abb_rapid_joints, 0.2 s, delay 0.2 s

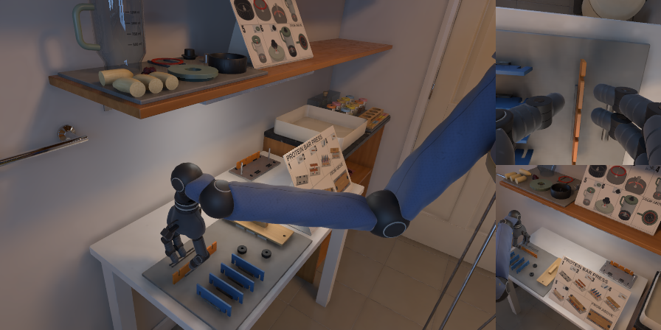R joints 20 1 -25 85 35 -102 6, 781 -75 77, 5 -2 -100, 96 -28 5, 31, tips 0 -27 176, 15 26 178, -15 26 178. Torso joints 930. Base. Camera 443 531 732, 25 -85 -46, -95 -31 6
MoveAbsJ [19.6,1.1,-25.3,84.6,35.4,-101.8,5.6], vmax, fine, tool0;
g_MoveTo 30.7;
Set_thumb [0.0,-27.1,176.5];
Set_index [15.2,26.0,178.0];
Set_middle [-15.2,26.1,178.2];
Set_torso [930.0];
Set_base [0.0,0.0,0.0];

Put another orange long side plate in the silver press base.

MoveAbsJ [19.4,0.0,-23.7,82.8,35.4,-99.9,5.1], vmax, fine, tool0;
g_MoveTo 20.4;
Set_thumb [0.0,-22.1,176.5];
Set_index [15.2,21.0,178.0];
Set_middle [-15.2,21.1,178.2];
